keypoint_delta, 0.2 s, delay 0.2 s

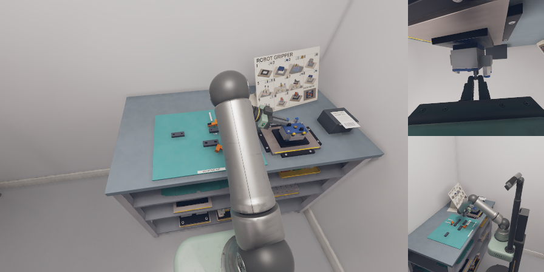R 365 551 572, 97 20 -13, 13 1 99, 9. Base. Head -9 49. Camera 660, 0 75 66, 100 0 0

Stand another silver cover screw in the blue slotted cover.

R500507500502502508499502491 B500500500 E499500
